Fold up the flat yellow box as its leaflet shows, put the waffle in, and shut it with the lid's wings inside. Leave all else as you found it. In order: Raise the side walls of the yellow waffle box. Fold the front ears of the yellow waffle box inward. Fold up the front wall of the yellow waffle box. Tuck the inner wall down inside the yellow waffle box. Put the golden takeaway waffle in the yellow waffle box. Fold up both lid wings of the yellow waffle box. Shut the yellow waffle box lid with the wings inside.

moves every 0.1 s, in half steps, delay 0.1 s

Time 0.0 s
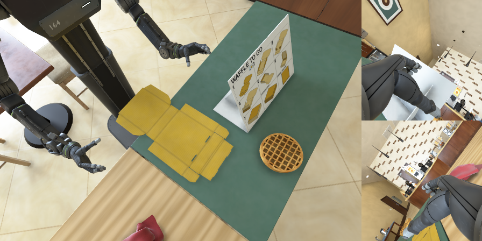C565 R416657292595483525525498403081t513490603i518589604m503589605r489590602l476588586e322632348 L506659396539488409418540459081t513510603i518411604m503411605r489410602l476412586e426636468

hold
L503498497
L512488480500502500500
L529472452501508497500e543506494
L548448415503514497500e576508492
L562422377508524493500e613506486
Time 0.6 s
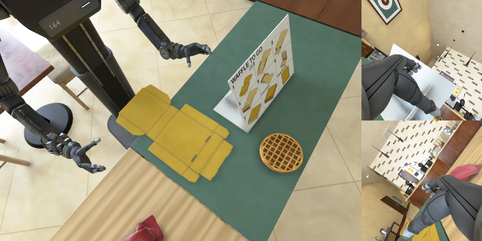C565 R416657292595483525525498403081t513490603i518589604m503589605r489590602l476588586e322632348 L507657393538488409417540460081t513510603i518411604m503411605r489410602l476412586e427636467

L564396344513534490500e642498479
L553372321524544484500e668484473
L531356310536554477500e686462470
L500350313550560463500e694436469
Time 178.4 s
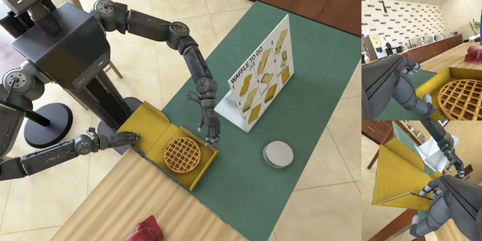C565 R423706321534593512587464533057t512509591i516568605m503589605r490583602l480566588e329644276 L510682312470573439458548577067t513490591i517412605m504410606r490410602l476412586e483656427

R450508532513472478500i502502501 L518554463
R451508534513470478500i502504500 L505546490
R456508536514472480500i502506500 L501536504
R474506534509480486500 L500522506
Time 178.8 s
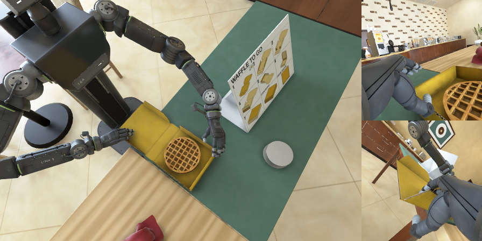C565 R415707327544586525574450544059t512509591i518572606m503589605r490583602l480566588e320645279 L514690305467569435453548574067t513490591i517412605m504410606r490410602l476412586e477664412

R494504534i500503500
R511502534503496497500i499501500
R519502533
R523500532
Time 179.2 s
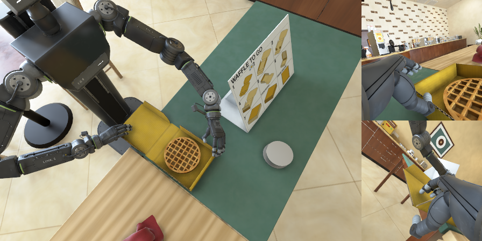C565 R415708332545584530570446546060t512509591i518575606m503589605r490583602l480566588e321648279 L514691306467569435453548574065t514489591i517412605m504410606r490410602l476412586e477664412

R522500530
R515498522
hold
hold
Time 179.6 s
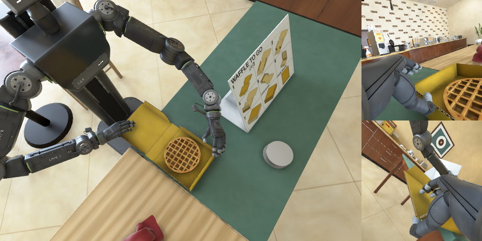C565 R418708336545584530570446546060t512509591i517575606m503589605r490583602l480566588e324652279 L514691306467569435453548574065t515489591i517412605m504410606r490410602l476412586e477664412

hold
R501500502
hold
hold
R501500502
R503500501
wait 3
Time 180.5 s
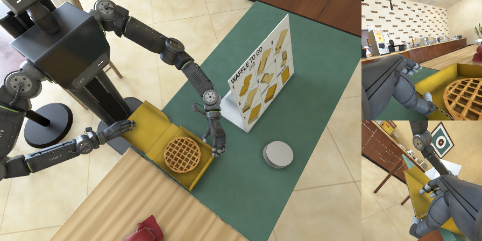C565 R418708336545584530570446546060t512509591i517575606m503589605r490583602l480566588e324652279 L514691306468569435453548574065t514489591i517412605m504410606r490410602l476412586e477664412

R501500502
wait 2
R501488504498500501500
R501476504497500503500
R501464504
R503458503496500506500
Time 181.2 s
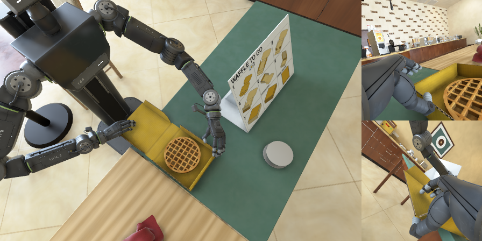C565 R419706336545584529571446546060t512509591i517575606m503589605r490583602l480566588e325650278 L514691306468569435453548574065t514489591i517412605m504410606r490410602l476412586e477664412

R506444500497498508500
R511428496495498508500
R514414492494500511500
R518408491494500511500
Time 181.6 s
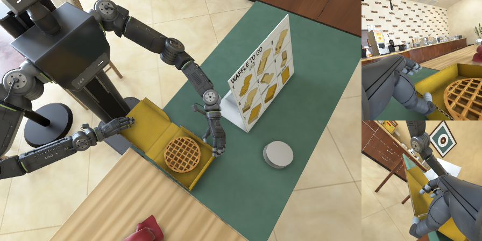C565 R420697336542587528572450548060t512509591i517575606m503589605r490583602l480566588e328640275 L514691306467569435453548574065t514488591i517412605m504410606r490410602l476412586e477664412

R528404483493502509500
R537400475494504507500
R545396467494506507500
R550394463496508506500
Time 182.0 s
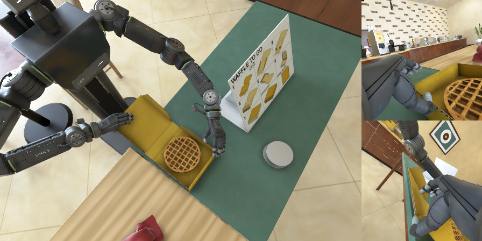C565 R423684334538589525575455549060t512509591i517575606m503589605r490583602l480566588e332627274 L514691306467569435453548574065t514488591i517412605m504410606r490410602l476412586e477664412

R559400458497512503500
R565410453496518501500
R572416448498522501500
R575422445498524501500
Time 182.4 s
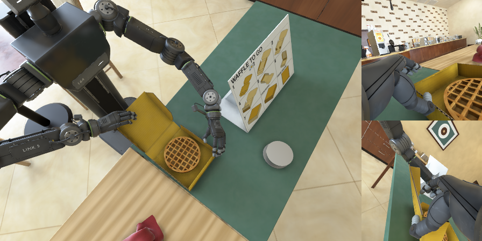C565 R433667326537591521579458544061t512509591i517575606m503589605r490583602l480566588e340604277 L514691306467569435453548574065t514488591i517412605m504410606r490410602l476412586e477664412

R580430441499526498500
R583442438499526498500
R585450432499526498500
R586456430499526498500
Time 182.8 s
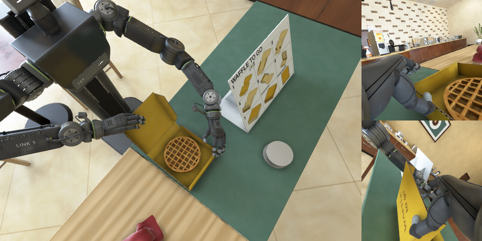C565 R446657316539591516585458533061t512509591i517575606m503589605r490583602l480566588e347594281 L514691306468569435453548574065t514488591i517412605m504410606r490410602l476412586e477664412

R589466431499526498500
R587478432499524498500
R587488432499524498500
R586494430497522499500
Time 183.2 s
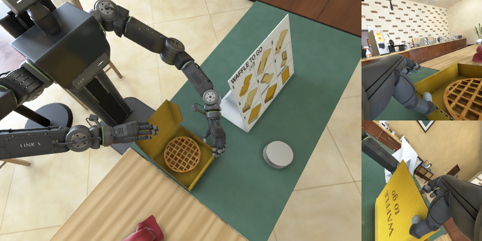C565 R460652305541591510588458521061t512509591i517575606m503589605r490583602l480566588e357590284 L514691306467569435453548574065t514488591i517412605m504410606r490410602l476412586e477664412

R582502436497518499500
R574510441497514499500
R567516446499512498500
R564520449499512498500
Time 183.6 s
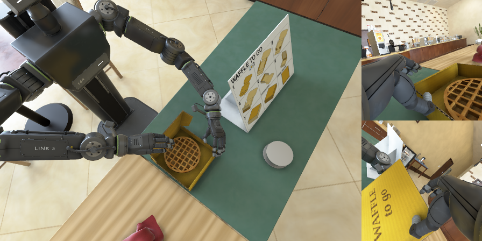C565 R472652296541591506590458513061t512509591i517575606m503589605r490583602l480566588e366589286 L514691306467569435453548574065t514488591i517412605m504410606r490410602l476412586e477664412

R554520457499510498500
R543520466500508500500
R533518474500508500500
R528516478
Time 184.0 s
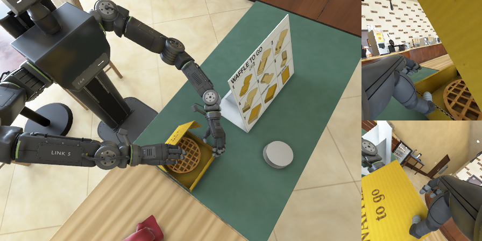C565 R482655288542591504590458508061t513509591i517575606m503589605r490583602l480566588e377592288 L514691305467569435453548574064t515488591i517412605m504410606r490410602l476412586e477664412

R519512484
R512508491497502499500
hold
hold
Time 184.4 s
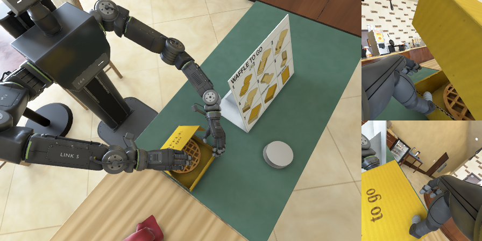C565 R485657286542591503591458506061t513509591i517575606m503589605r490583602l480566588e379594289 L514691305467569435453548574064t515488591i517412605m504410606r490410602l476412586e477664412

R498500501
hold
hold
hold
R496500501
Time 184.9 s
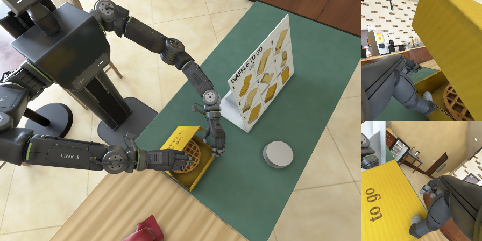C565 R485657286542591502590458506060t513509591i517575606m503589605r490583602l480566588e379594288 L514691305467569435453548574064t515488591i517412605m504410606r490410602l476412586e477664412

hold
hold
hold
L500488506
L505476513499500496500
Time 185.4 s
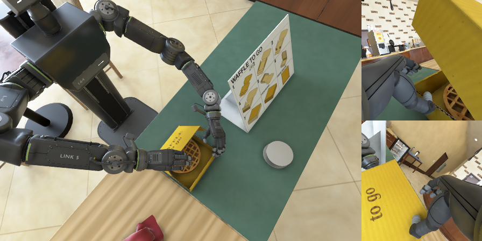C565 R485657286542591502590458506060t513509591i517575606m503589605r490583602l480566588e379594288 L514691305467569435453548574064t515488591i517412605m504410606r490410602l476412586e477664412

L515470527494504485500
L520474541489510472500e506502528
L523480553485514461500
R499498503 L521482558483514457500
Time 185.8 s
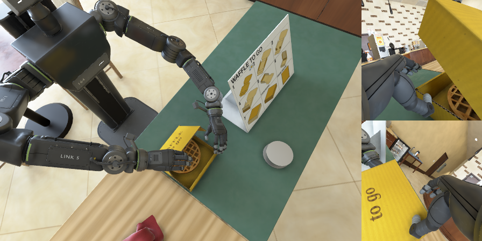C565 R485657286542591502590458506060t513509591i517575606m503589605r490583602l480566588e379594288 L517687309472570434459554574066t513490591i517412605m504410606r490410602l476412586e478664417

L518480562483514455500
L511478562484514455500
L505476562484516453500
L499474563484516453500
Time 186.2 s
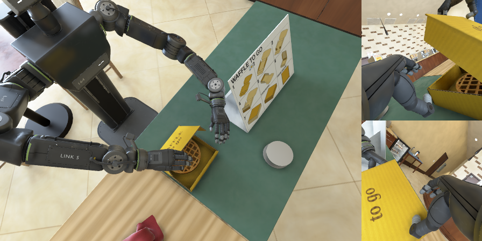C565 R485657286542591502590458506060t512509591i517575606m503589605r490583602l480566588e379594288 L520684319484569429480568571066t513490591i517412605m504410606r490410602l476412586e478668425

L492472561483516455500
L486470559483516455500
L481468557483516455500
L476466554483516455500e493512548
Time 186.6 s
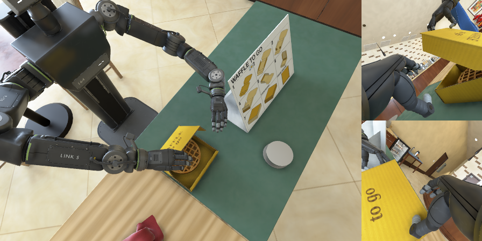C565 R485657286542591502590458506060t512509591i517575606m503589605r490583602l480566588e379594288 L519680328495565424505576565066t513490591i517412605m504410606r490410602l476412586e476671433

L470464550483516455500
L466464545483516455500
L460464541484516455500
L456464536484516455500
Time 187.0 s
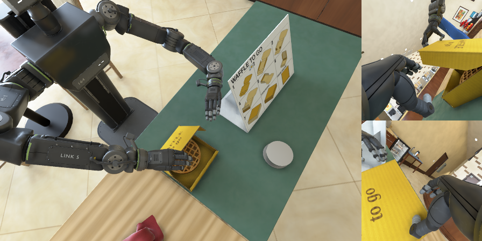C565 R485657286542591502590458506060t512509591i517575606m503589605r490583602l480566588e379594288 L516675335503559419526577558066t513490591i517412605m504410606r490410602l476412586e475672439

L453462529484516455500
L450464515483514457500
L445476481488510468500
L439490442e496512467
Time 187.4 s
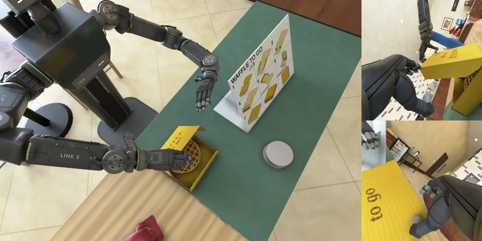C565 R485657286542591502590458506060t512509591i517575606m503589605r490583602l480566588e379594288 L510669340511550414549572548066t513490591i517412605m504410606r490410602l476412586e473674445

L436502413497504493500e500510446
L441508405e501506437
L459510423
L480512448
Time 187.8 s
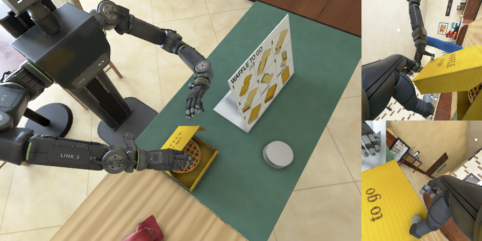C565 R485657286542591502591458506060t512509591i517575606m503589605r490583602l480566588e379594288 L500669327512547412557569545066t513490591i517412605m504410606r490410602l476412586e473676437

L496512467
L505514479
L505510485
hold
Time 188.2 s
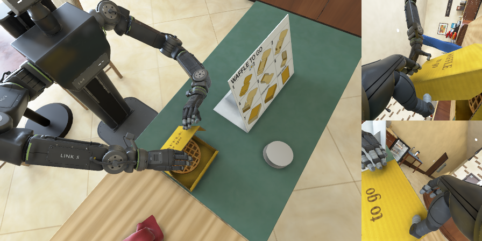C565 R485657286542591502590458506060t512509591i517575606m503589605r490583602l480566588e379594288 L499671321512547412557569544066t513490591i517412605m504410606r490410602l476412586e472677432

hold
hold
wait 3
L499496503
hold
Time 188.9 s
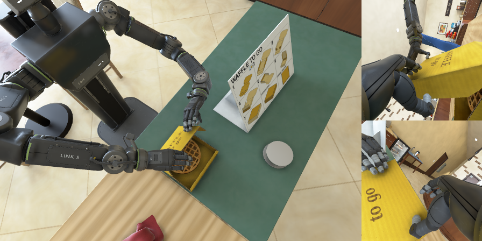C565 R485657286542591502590458506060t512509591i517575606m503589605r490583602l480566588e379594288 L499671321512547412557569544066t513490591i517412605m504410606r490410602l476412586e472677432

hold
L496498501
hold
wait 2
R477492496502494495500
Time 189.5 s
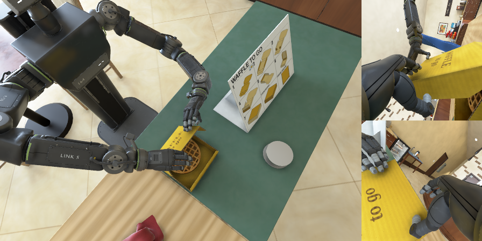C565 R485657286542591502590458506060t512509591i517575606m503589605r490583602l480566588e379594288 L499671321512547412557569545066t513490591i517412605m504410606r490410602l476412586e472677432

R456484491503486490500e458504480
R438478485503478486500e437508471 L498498501
R433480488501474485500e430518465
R444494494494474479500e429548455
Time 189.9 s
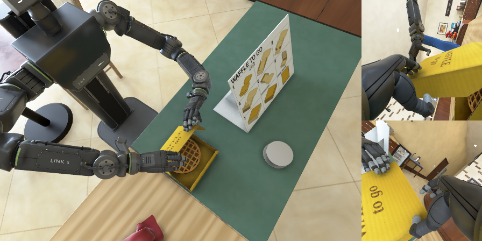C565 R479655284546588506588453512060t512509591i517575606m503589605r490583602l480566588e373595285 L499671321512547412557569544066t513490591i517412605m504410606r490410602l476412586e472677432

R455508500487474473500e432580447
R467520504482474466500 Lr499500501
R472524505479474463500
R472526505477474462500 Lr499501501
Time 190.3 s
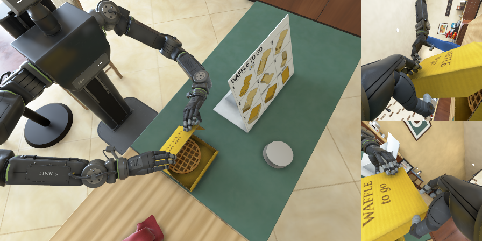C565 R472656284558581508577443528060t512509591i517575606m503589605r490583602l480566588e362604278 L499671321512547412557569544066t513490591i517412605m504410606r489409602l476412586e472677432

R472528505477474462500 Lr500502501
R472528505477474462500 Lr500503500
R474528504477474462500 Lr501503499
R474530506477474462500 Lr501501498
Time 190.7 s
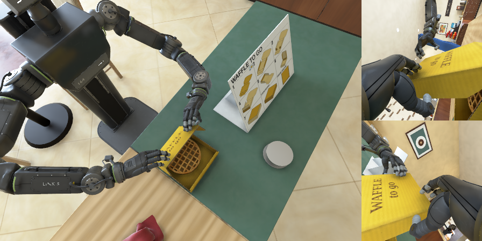C565 R469660285572569508559433546060t512509591i517575606m503589605r490583602l480566588e355619273 L499671321512547412557569544066t513490591i517412605m504410606r489410603l476412586e472677432

R474530506477474462500 Lr502501498
R474530506478474461500 Lr501499499
R481530505479474463500 Lr501499501
R503532501485480473500 Lr499502503
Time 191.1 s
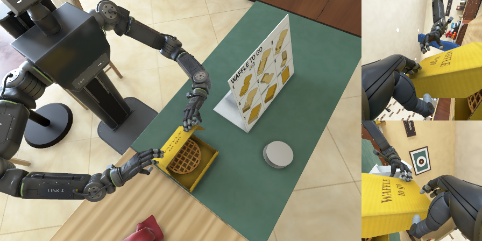C565 R465665285585552512534430563060t512509591i517575606m503589605r490583602l480566588e353630272 L499671321512547412557569545067t513490591i517412605m504410606r491410601l476412586e472677432

R526536496e552526506 Lr498506504
R542536492496496495500e563520508 Lr497506504
R541530490 Lr497504503
R529520493 Lr498500500
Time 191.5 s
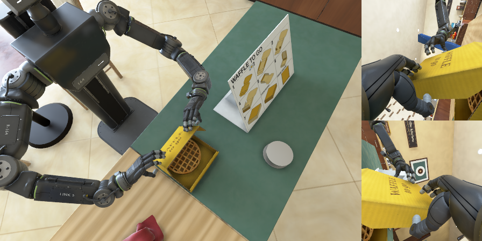C565 R470670284587547515526430567060t512509591i517575606m503589605r490583602l480566588e361634273 L499671321512547412557569545067t513490591i517412605m504410606r488413605l476412586e472677432

R514508497 Lr500497497
Lr502493495
Rl501499501 Lr502496497
Rl501498501 Lr501499499
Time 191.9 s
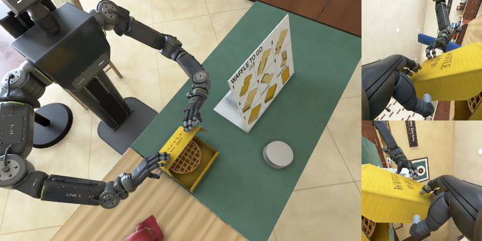C565 R472671284587546514526431567060t512509591i517575606m503589605r490583602l480566588e363635273 L499671321512547412557569545067t513490591i517412605m504410606r489409601l476412586e472677432

hold
R505498507l500500501 L496498495r500501501
R512498515l500501500 L490498485
R519498521l499503500 L484498476
R521500526l498504500 L482498470
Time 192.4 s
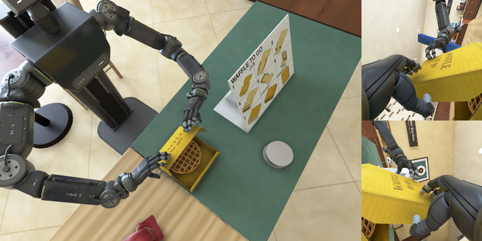C565 R472671284587547514526431567060t512509591i517575606m503589605r490583602l481566589e363635273 L499671320512547412557569545067t513490591i517412605m504410606r489410602l476412586e472677431

R524506518504502505500l498504500 L488506470504498505500
R530518505509506518500l498504500 L504518471514496514500
R532526494514508525500l499503500 L513528473521492520500
R528530489513508527500l500501500 L519530478521492522500
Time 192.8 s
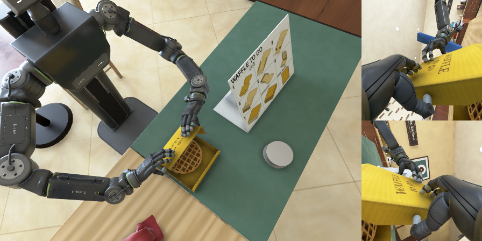C565 R477673287585550514530430565060t511509591i517575606m503589605r490583602l478571589e368635274 L497673315511550414553570548067t512491591i517412605m504410606r489410602l476412586e473676426

R522528489512508525500r500500501 L517530483521492520500
R518526491511508524500i500499501l501500500 L514528486519494516500
R517530489512508525500i500498501r500501500 L514532486522492517500
R519538488514508531500r500502500 L516538485526492522500
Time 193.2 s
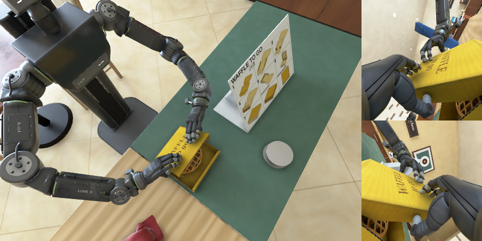C565 R480678285578561514543431559061t511509591i517575606m503589605r490584602l479572589e372634276 L501678312508561421544569558067t512491591i517412605m504410606r489410602l476412586e475673424

R515540483514508531500i500500501 L518540491526492522500e514472480
R505534481512508525500i500502500 L520534501521492520500
R498526477510506520500i500505500r500502500 L521526511517494515500
R491520476506504515500 L522520519511496513500
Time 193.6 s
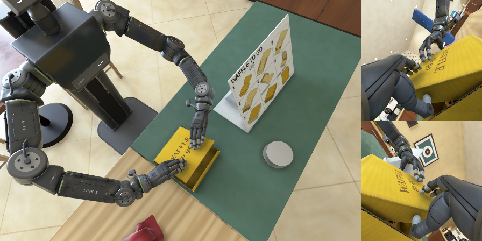C565 R482684282569571517555434552062t512509591i517577607m503589605r490586602l479572589e377634277 L503684311504571430534565568067t512491591i517412605m504410606r489410602l476412586e476669422

R491524478507504519500i500505499 L519524516513496512500
R498536484511506524500i500506498r500502500 L516536507520494518500
R503548490514508531500i500506498e534518515 L511546500526494522500
R504552494516508535500i500503499e534524517 L507552497529492525500
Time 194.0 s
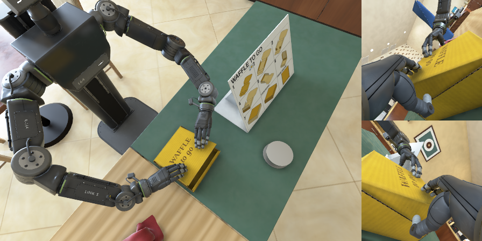C565 R481689279561577519563438547066t512509591i518586605m503590605r490588602l479572589e381634279 L506689313499577436527562574067t513490591i517412605m504409606r489410602l476412586e477668420

R504548499515506533500i500499501r500501500e531526518 L504548499526494522500m499502499
R500540500513506527500m500499501r500501500 L500540500522494519500m499503499
R499528503508504520500i500498501 L499526503516496513500m499504499
Ri500499500 L496516501512498508500i501497499m500502500
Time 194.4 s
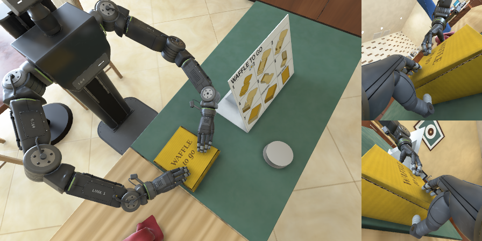C565 R481696278549584523573446541067t512509591i518588605m504590605r490590602l479572589e384637281 L507696312492584446518555582066t513490591i517412605m503411605r489410602l476412586e477666417

R499508503i500501500 Li500498499m500499500
R498502501i500502499m500500499e505512502 L499502503i500499500
R497492499e497510499 L500490504m501498501
R495474498499500498500i499502499e489496494 L502472506497500497500
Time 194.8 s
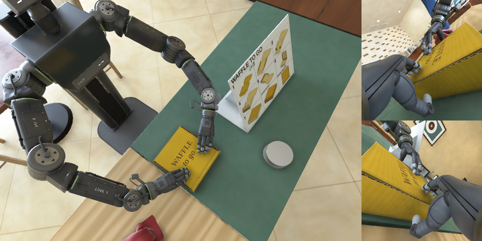C565 R481699278545586525576449539067t512509591i518587605m504590605r490590602l479572589e385638281 L507699313489586450515551585067t513490591i518410604m503411605r489410602l476412586e477665416

R495466498499500496500 L502464506
R496470500 L500470504
Ri501503499
hold
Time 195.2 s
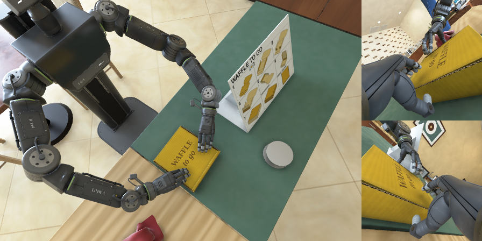C565 R481695278546585524576448539066t512509591i517586605m504590605r490590602l479572589e383636280 L507694313490585449516552584067t513490591i518411604m504410606r489410602l476412586e478664417

hold
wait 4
R499496503
hold
hold
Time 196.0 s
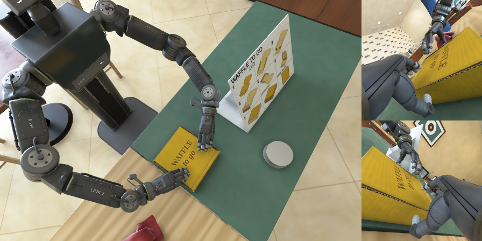C565 R481694277546585524576448539067t512509591i518587605m504590605r490590602l479572589e383636280 L507694313490585449516552584067t513490591i518411604m504410606r489410602l476412586e478664417

hold
R488472502500506500500t500499504i495495500m500478498r500480501l501484499 L495470510500492500500t501501504i495507501m500522497r500521501l502514505
R478444504499514503500t501493511i495499500m501450474r501449482l503462481 L493444520502486499500t501507511i495502500m501550473r501551482l505542500
R462424506499520503500t501485512i496503499m502451462r502447454l502464463 L486424536504480499500t500515512i496499499m501549461r502553454l506554478e531454574
